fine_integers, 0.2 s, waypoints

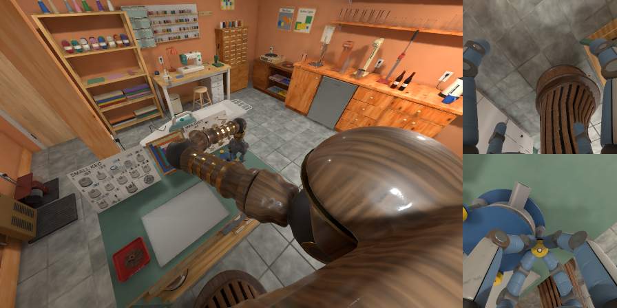R 646 -499 1008, 0 0 -100, -100 3 0, 21, tips 0 -21 177, 20 0 177, -1 20 178, -21 0 177. L 49 563 866, 0 0 -100, 97 23 0, 195, tips 0 110 179, 110 0 179, 0 -110 179, -110 0 179. Base. Head -36 46. Camera 99 -47 1792, 56 -41 -72, -59 -81 0
64569,-49856,100815,-21894,22522,94,2124,0,-2062,17714,2003,32,17728,-83,2022,17757,-2071,-48,17728,4948,56309,86635,19543,24591,59,19540,0,10975,17884,10983,4,17879,0,-10968,17887,-10978,2,17881,0,0,0,-6295,8002

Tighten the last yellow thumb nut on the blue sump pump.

64638,-49902,100848,-16841,26496,-43,641,0,-1662,17513,1403,132,17328,-83,1322,17357,-1371,-148,17328,4950,56323,86642,19544,24592,54,19540,0,10975,17884,10983,4,17879,0,-10968,17887,-10979,2,17881,4,3,1,-6291,8002
